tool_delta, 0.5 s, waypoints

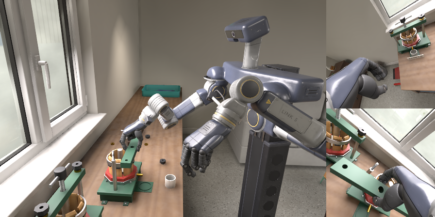R -133 479 884, 0 100 -1, -100 0 8, 34, tips 15 22 124, 23 71 125, 7 71 125, -10 43 56, -22 42 51. L 92 332 504, 0 100 0, 93 0 37, 16, tips 15 -31 125, 24 -63 125, 6 -63 125, -10 -41 66, -21 -39 60. Base. Camera 735, 0 31 95, 100 -1 0

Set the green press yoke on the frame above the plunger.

R436570449500501500485t503532489i498484496m499483494r500500500l500500500 L500500500500500500501t500499500i500500500m500499500r500500500l500500500 B500500500
